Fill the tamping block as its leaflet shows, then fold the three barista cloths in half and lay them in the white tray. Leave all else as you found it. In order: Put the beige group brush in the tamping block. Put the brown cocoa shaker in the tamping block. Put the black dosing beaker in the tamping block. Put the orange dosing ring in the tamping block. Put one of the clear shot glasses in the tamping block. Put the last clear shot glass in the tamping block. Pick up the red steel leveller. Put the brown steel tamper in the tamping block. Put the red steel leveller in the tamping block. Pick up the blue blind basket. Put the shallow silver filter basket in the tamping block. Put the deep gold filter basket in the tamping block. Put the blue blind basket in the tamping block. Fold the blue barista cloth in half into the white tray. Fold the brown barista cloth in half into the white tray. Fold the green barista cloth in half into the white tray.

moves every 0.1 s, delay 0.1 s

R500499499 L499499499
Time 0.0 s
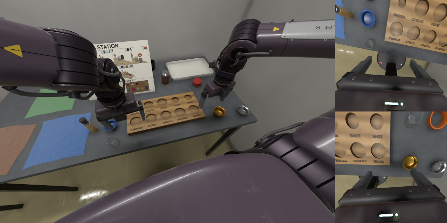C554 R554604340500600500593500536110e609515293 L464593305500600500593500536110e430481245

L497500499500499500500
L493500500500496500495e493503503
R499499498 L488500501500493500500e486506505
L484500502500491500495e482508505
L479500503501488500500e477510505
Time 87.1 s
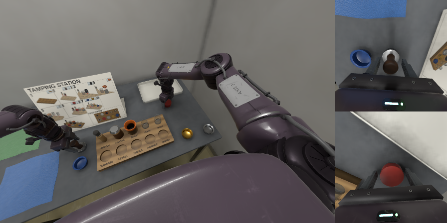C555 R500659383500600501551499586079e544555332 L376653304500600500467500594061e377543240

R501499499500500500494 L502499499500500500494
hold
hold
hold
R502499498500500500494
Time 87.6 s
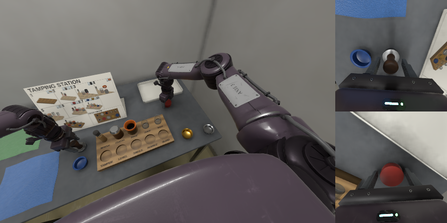C555 R500659384500600501551499586073e543555331 L376653304501600500467500594055e377543240

R502499498500500500494 L501499499501500501494
R501499499500500500494
R501499499500500500494 L501499499500500500494
R501499498500500501494
R501499498500500501494 L501499500500500500494
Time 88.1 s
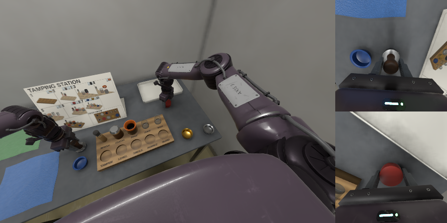C555 R500659384500600501552500586061e544555331 L376653304500600500467500594043e377543240

hold
R501500498500500500494 L501499500500500500494
hold
L501499499500500500494
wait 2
L501492500
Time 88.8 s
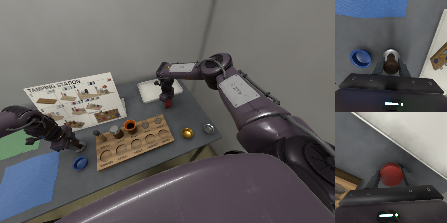C555 R500659384500600501551499586061e544555332 L376653304500600500467500594037e377543240

L501485500e499500497
L503476499e498497493
L506469497e499492494
L518470495
L533477489
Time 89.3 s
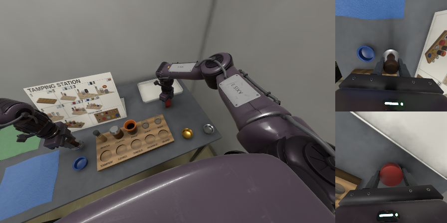C555 R500659384500600501552499586061e544555332 L380641303500600500467500594037e376540235

L542487487
L545495486
L547499485
L547498485
L545498486500501500500
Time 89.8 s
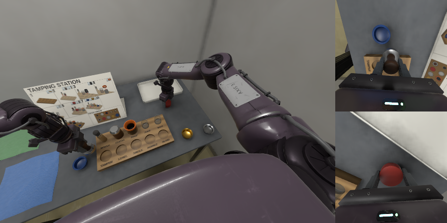C555 R500659384500600501551499586061e544555332 L404638295500600500467500594037e375540233

L540499487
L532504489
L522508493e504501514
L512509496e504501512
L504509498
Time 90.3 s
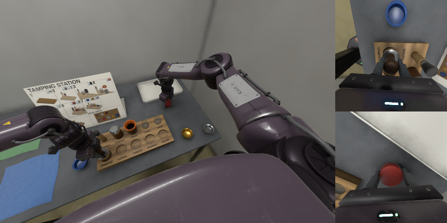C555 R500659384500600501551499586061e543555332 L419642291500600500468500595037e377541239

L501505499
hold
hold
L500501499
L500504499
L501505499
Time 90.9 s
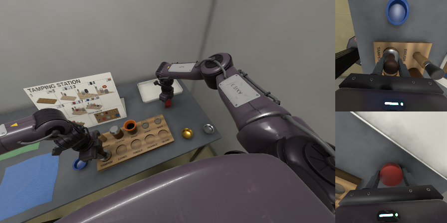C555 R500659384500600501551499586061e543555332 L419644291500600500468500595037e377542239

L502505500
L501505499
L501504499
hold
hold
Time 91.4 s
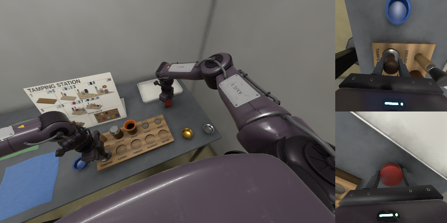C555 R500659384500600501551499586061e544555332 L419648291500600500468500595037e377544241

hold
L500500499
L500501499
hold
hold
L500502499500500500517
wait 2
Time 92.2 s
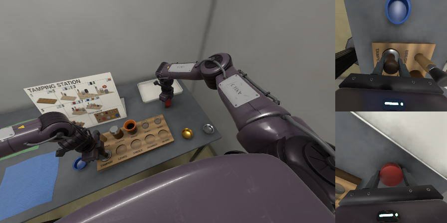C554 R500659384500600501551499586061e543555332 L419648291500600501468499595037e377544240

hold
hold
hold
hold
hold
R502493498 L501497499
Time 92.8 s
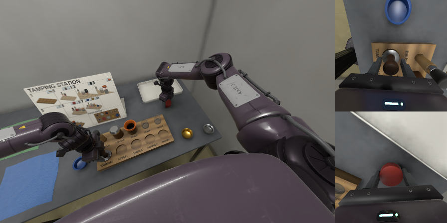C555 R500659383500600501551500586061e543555332 L419648291500600500468500595054e377544240

R502486498 L501495499
R501476500 L501493499
R501468499 L501491499
R501460495 L501489499
R500458489 L501488499
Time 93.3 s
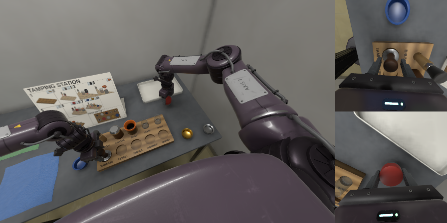C555 R500646383500600501552499586061e549546332 L419645291500600501468500595054e377542239

R497467476499499500500e513479499 L501487499
R494478462499498500500e516482498 L501485499
R493488455 L501483499
R492495452500498500500 L499482498499499501503
R492498452499498500500 L495483498
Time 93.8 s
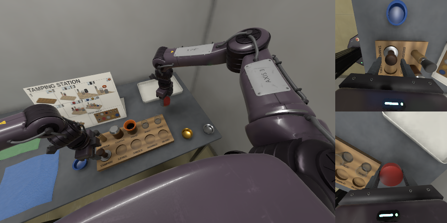C555 R496635363500600501549499587061e559538331 L419636291500600500467500595054e376539237

R492498453499498500500 L490486496500499500508
R490498452499498500500e499499500 L484492494e497496486
R489498452499498500500e495497500 L481498493500499500512
R486498454500498500500 L479500493500498500500
R482498456500497500500 L479501493500498500505
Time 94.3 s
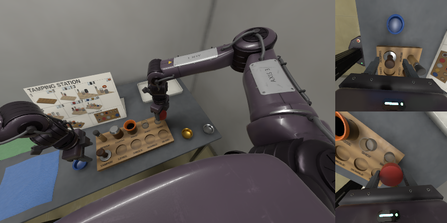C554 R490635337500600500546500589061e559538332 L410632288500600500465500594066e374539228

R476498459499497500500e471497500 L480501494500498500500
R472499462499497500500e463492498 L480501493500498500505
R467499466500496500500e461495497 L479501493
R464499470500495500500e458502495 L480501493500498501505
R462499474500495500500e459503493 L481501493
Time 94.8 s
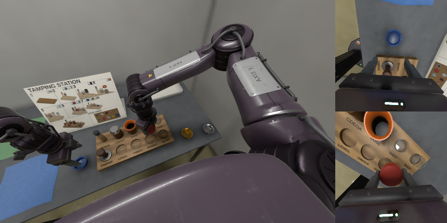C554 R473635317501600500539500592061e540536330 L398634285500600500462500592081e374541220

R461499476500496501500e459503490 L481502494499498500505
R459499477500496501500 L482504495500498500500
R459499478500496500500 L485507495500498501500
R460499478500496500500 L489511496
R463500479500496501500 L493513497
